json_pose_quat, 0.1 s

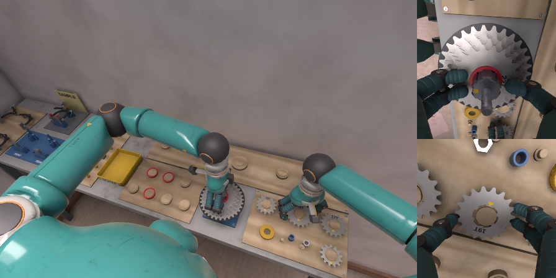R 394 -276 18, -1 2 -100, -38 92 2, 74, tips 0 -48 146, 12 43 147, -12 42 147. L 339 -48 86, 2 0 -100, 100 0 2, 45, tips 0 32 130, 12 -30 131, -12 -30 131. Base. Camera 13 -206 749, 59 31 -74, 36 -93 -10
{"right": {"position": [0.394, -0.276, 0.018], "rotation": [0.001, 0.194, -0.981, -0.011], "gripper": 0.074, "thumb": [0.000, -0.048, 0.146], "index": [0.012, 0.043, 0.147], "middle": [-0.012, 0.042, 0.147]}, "left": {"position": [0.339, -0.048, 0.086], "rotation": [0.009, 0.709, 0.705, 0.007], "gripper": 0.045, "thumb": [0.000, 0.032, 0.130], "index": [0.012, -0.030, 0.131], "middle": [-0.012, -0.030, 0.131]}, "base": [0.000, 0.000, 0.000]}

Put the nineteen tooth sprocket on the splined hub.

{"right": {"position": [0.394, -0.276, 0.019], "gripper": 0.059, "thumb": [0.000, -0.043, 0.146], "index": [0.012, 0.038, 0.147], "middle": [-0.012, 0.037, 0.146]}, "left": {"position": [0.339, -0.049, 0.108]}}
